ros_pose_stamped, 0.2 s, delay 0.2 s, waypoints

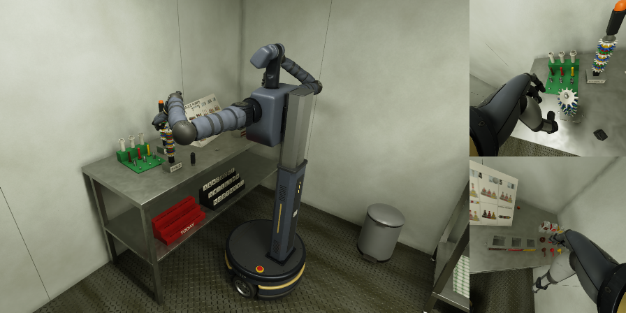R 330 -429 1183, 0 0 -100, 87 -50 0, 96, tips 15 -12 123, 21 106 124, 4 106 125, -13 107 122, -28 104 102. L 469 355 1063, 11 -30 -95, -87 -49 5, 30, tips 16 -16 107, 16 -78 108, 6 -43 74, -10 -41 66, -22 -39 60. Base. Camera -647 1216 1613, 54 -71 -46, -79 -61 2
right_pose: {position: {x: 0.3304, y: -0.4292, z: 1.1829}, orientation: {x: -0.866, y: -0.500, z: 0.001, w: 0.000}}
right_gripper: {position: 0.0960}
right_thumb: {thumb_x: 0.0149, thumb_y: -0.0121, thumb_z: 0.1231}
right_index: {index_x: 0.0211, index_y: 0.1056, index_z: 0.1242}
right_middle: {middle_x: 0.0040, middle_y: 0.1063, middle_z: 0.1253}
right_ring: {ring_x: -0.0125, ring_y: 0.1067, ring_z: 0.1216}
right_little: {little_x: -0.0281, little_y: 0.1044, little_z: 0.1022}
left_pose: {position: {x: 0.4686, y: 0.3549, z: 1.0634}, orientation: {x: 0.853, y: -0.497, z: 0.124, w: 0.101}}
left_gripper: {position: 0.0301}
left_thumb: {thumb_x: 0.0165, thumb_y: -0.0158, thumb_z: 0.1070}
left_index: {index_x: 0.0161, index_y: -0.0784, index_z: 0.1075}
left_middle: {middle_x: 0.0063, middle_y: -0.0434, middle_z: 0.0742}
left_ring: {ring_x: -0.0100, ring_y: -0.0406, ring_z: 0.0664}
left_little: {little_x: -0.0216, little_y: -0.0389, little_z: 0.0597}
base: {forward: 0.0000, left: 0.0000, turn_left: 0.000}

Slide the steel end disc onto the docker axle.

right_pose: {position: {x: 0.3310, y: -0.4296, z: 1.1826}, orientation: {x: -0.866, y: -0.500, z: 0.001, w: 0.000}}
right_thumb: {thumb_x: 0.0149, thumb_y: -0.0120, thumb_z: 0.1231}
left_pose: {position: {x: 0.4645, y: 0.3424, z: 1.0880}, orientation: {x: 0.856, y: -0.493, z: 0.121, w: 0.100}}
left_gripper: {position: 0.0300}
left_thumb: {thumb_x: 0.0164, thumb_y: -0.0157, thumb_z: 0.1069}
left_index: {index_x: 0.0161, index_y: -0.0785, index_z: 0.1076}
left_middle: {middle_x: 0.0063, middle_y: -0.0435, middle_z: 0.0737}
left_ring: {ring_x: -0.0101, ring_y: -0.0405, ring_z: 0.0651}
left_little: {little_x: -0.0212, little_y: -0.0392, little_z: 0.0588}
base: {forward: 0.0000, left: 0.0000, turn_left: 0.001}
